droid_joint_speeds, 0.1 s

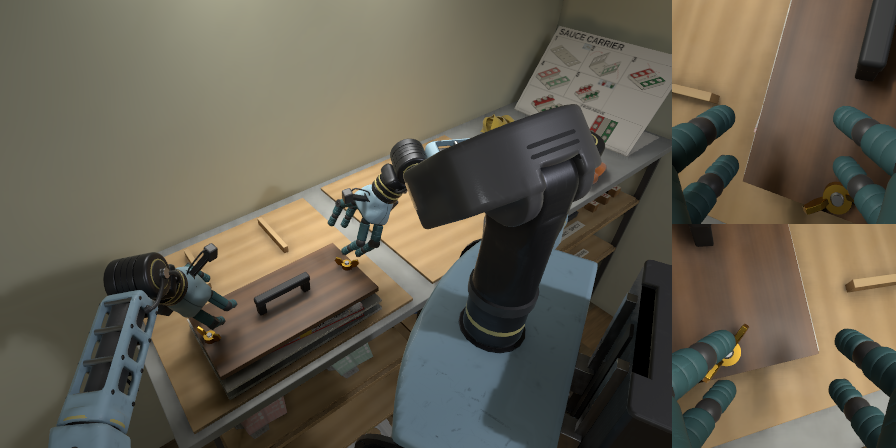R joints 83 103 -80 141 -92 57 -107, 403 -281 924, 49 28 -83, 77 -58 26, 60, tips 19 -37 131, 19 39 131, -19 38 131, -19 -41 131. L joints 83 31 -77 89 -84 66 -138, 536 -7 924, 13 -55 -82, -95 16 -25, 59, tips 19 38 131, 19 -38 131, -19 -39 131, -19 42 131. Torso joints 600. Base. Camera 28 336 1562, 42 -64 -64, -86 -52 -4

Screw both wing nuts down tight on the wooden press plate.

[0.06, -1.04, 0.27, -0.21, -0.13, 1.43, 1.54, 0.64, 0.000, 0.040, 0.000, 0.000, -0.041, 0.000, 0.000, -0.038, 0.000, 0.000, 0.042, 0.000, 0.31, -0.03, -0.31, 0.41, -0.71, 0.13, 1.96, 0.65, 0.000, -0.041, 0.000, 0.000, 0.036, 0.000, 0.000, 0.038, 0.000, 0.000, -0.040, 0.000, 0.004, 0.000, 0.000, 0.00]
